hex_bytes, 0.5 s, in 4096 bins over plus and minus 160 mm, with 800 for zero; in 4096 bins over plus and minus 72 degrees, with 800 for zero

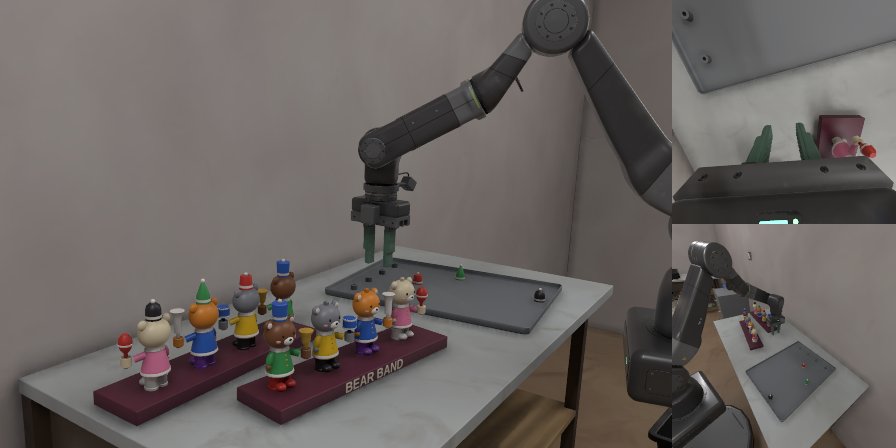R 92 330 1235, 0 100 0, 78 0 -63, 33. Base. Camera 458, 0 21 98, 100 -2 0

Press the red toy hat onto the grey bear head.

D8C6A093A800800800B29800800800
